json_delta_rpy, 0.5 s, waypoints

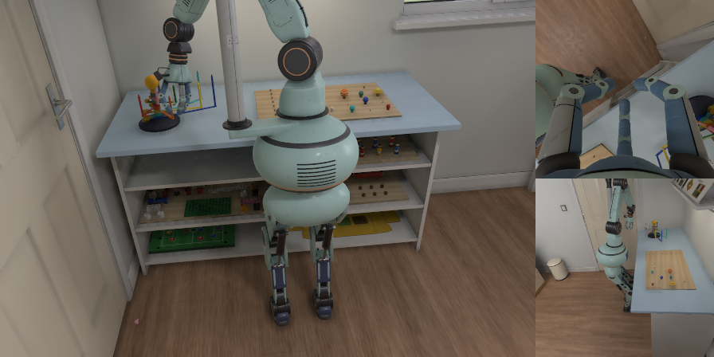R 93 399 966, -20 17 -97, 93 36 -13, 32, tips 0 -24 146, 21 12 146, -21 12 146. Base. Camera -1275 254 1536, 84 -9 -54, -14 -99 -5

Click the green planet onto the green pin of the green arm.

{"arm": {"position": {"x": 112.9, "y": -145.2, "z": 9.1}, "rotation": {"roll": -3.3, "pitch": -0.5, "yaw": -10.2}, "thumb": {"thumb_x": 0.0, "thumb_y": -0.5, "thumb_z": -0.2}, "index": {"index_x": 0.6, "index_y": -0.5, "index_z": 0.0}, "middle": {"middle_x": 0.2, "middle_y": -0.1, "middle_z": 0.0}}}
